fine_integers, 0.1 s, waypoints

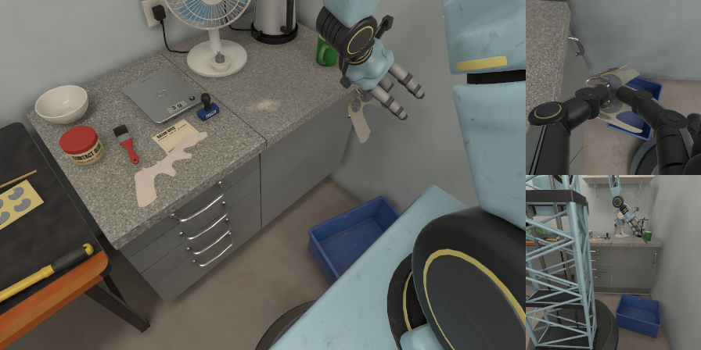R 462 -462 886, 0 -63 -77, -100 0 0, 6, tips 0 -16 176, 30 110 168, 0 13 178, -30 110 168. Camera 141 196 1406, 45 -39 -80, -67 -75 0
46210,-46236,88603,18247,-18254,6586,598,0,-1631,17619,3034,10990,16785,0,1296,17807,-3034,11039,16772

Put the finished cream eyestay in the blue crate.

40555,-47434,82908,18591,-18011,6612,0,0,-1248,17449,3034,10993,16780,0,795,17607,-3034,11042,16768
